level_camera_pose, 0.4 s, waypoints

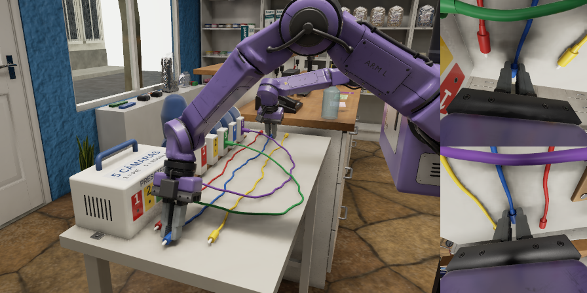R 212 406 1372, 13 94 32, -92 0 39, 14. L -103 406 642, -13 94 -32, 92 0 -39, 14. Base. Camera 428, 0 32 95, 100 0 0
R553602593513594532408500539014 L474602410487594468592500461014 B500500500

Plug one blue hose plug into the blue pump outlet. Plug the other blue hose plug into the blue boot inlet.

R551588590504594534401500511000 L475590413478594474577500436000
